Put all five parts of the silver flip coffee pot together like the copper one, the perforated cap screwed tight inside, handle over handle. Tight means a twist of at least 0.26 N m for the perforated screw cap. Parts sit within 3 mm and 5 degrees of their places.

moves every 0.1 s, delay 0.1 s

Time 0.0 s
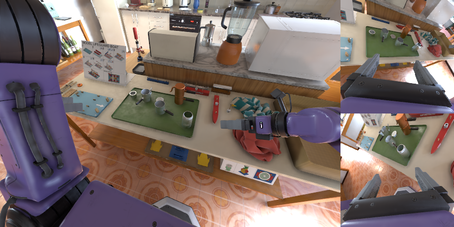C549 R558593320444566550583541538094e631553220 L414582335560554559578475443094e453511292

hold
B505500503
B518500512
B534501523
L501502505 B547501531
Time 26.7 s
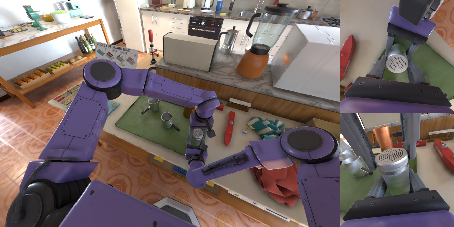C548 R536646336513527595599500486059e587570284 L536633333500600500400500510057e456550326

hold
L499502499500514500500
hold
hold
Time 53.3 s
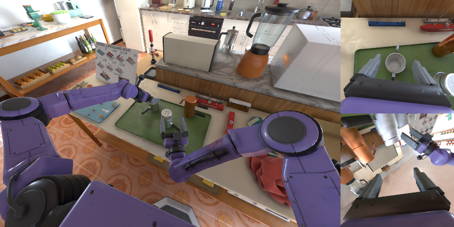C549 R504613342488487598403481485086e567558286 L474632399546571553575500434086e395569309

hold
hold
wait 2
L503508502
L505516504
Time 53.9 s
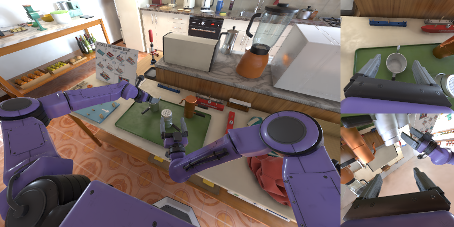C549 R504613342488487598403481485086e567558286 L474632400546571554576500435086e395569309

L506524506
L506527506500499500500
L505526505
L503522503
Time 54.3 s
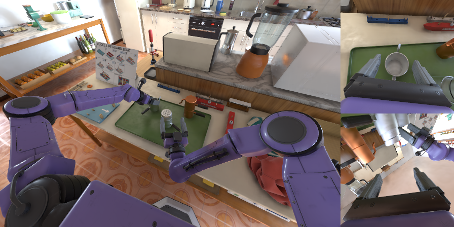C549 R504613342488487598403481485086e567558286 L475639401546571554576500436086e398570312

L501514501
hold
hold
hold
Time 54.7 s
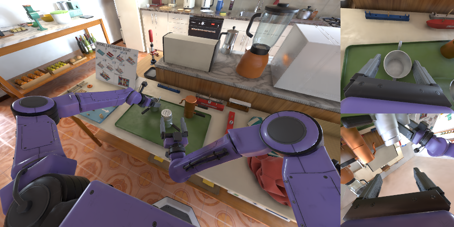C549 R504613342488487598403481485086e567558286 L476644402545571554577500436086e400572314

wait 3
L500500500500500500460
L500500500500500500460
L500500500500500500460
L500500500500500500490
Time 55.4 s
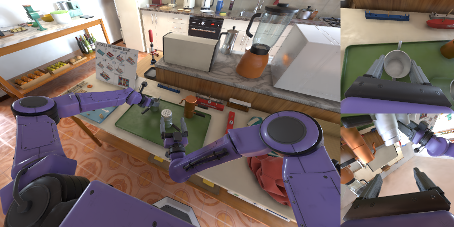C549 R504613342488487598403481485086e567558286 L476644402545571554577500436065e400572314

R500504497 L501492499500500501490
R499510492e496508502 L503479497500500501490
Re502512502 L507463491497498501500
R500500499e511511501 L512453483492495502500
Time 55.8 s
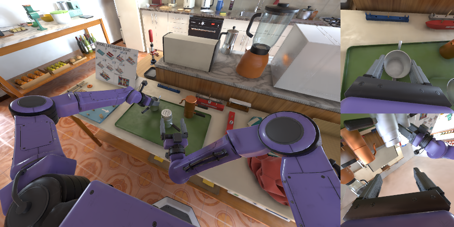C549 R504615341488487598403481485086e567559286 L476641401545571554577500436065e400571313

R501492505e514507500 L517447475487493504500
L523447468484491505500
R501495504 L526448462482490506500
L529451458481489506500
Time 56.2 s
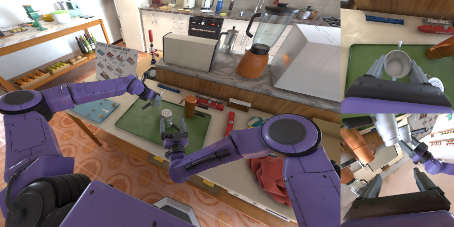C549 R504614342488487598403481485086e570562287 L482623392537580546582494444065e400563313

L530453455480488506500
L532456453479488506500
L534458451479489507500
L535460449479489507500
